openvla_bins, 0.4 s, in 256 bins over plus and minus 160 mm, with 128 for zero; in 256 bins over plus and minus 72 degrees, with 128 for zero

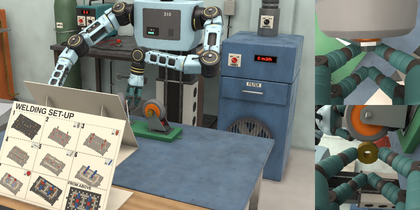R -283 -24 1885, 100 5 -7, -4 98 21, 21, tips 19 -18 131, 19 19 131, -19 6 127, -19 -7 127. L -113 -13 1842, -17 94 29, -20 -32 93, 13, tips 18 15 131, 19 -14 131, -19 -4 130, -19 6 130. Base. Camera 1495, 1 -95 -33

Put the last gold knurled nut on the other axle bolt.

143 128 126 129 128 128 15 128 128 128 128 128 128 128 128 128 128 128 128 135 132 119 128 150 135 0 128 128 128 128 128 128 128 128 128 128 128 127 128 128 128
